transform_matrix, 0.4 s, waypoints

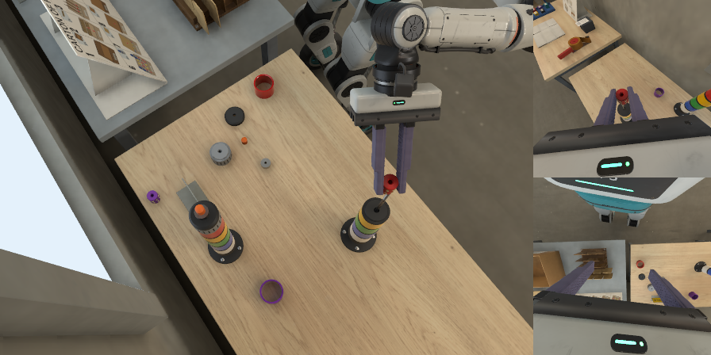R 300 53 483, 0 0 -100, 0 100 0, 128. L 374 684 401, 25 66 -71, 93 -36 0, 26. Base. Camera 632 824 1132, -10 -31 -94, -91 41 -4
right matrix: -1.000 0.000 0.000 0.300 0.000 1.000 0.001 0.053 0.000 0.001 -1.000 0.483; gripper: 0.128
left matrix: 0.251 0.935 0.252 0.374 0.666 -0.356 0.655 0.684 0.702 0.004 -0.712 0.401; gripper: 0.026
base: 0.000 0.000 0.000

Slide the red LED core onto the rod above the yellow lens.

right matrix: -1.000 0.000 0.000 0.300 0.000 1.000 0.000 0.053 0.000 0.000 -1.000 0.482
left matrix: 0.246 0.937 0.247 0.369 0.662 -0.349 0.663 0.692 0.708 0.001 -0.707 0.400; gripper: 0.022
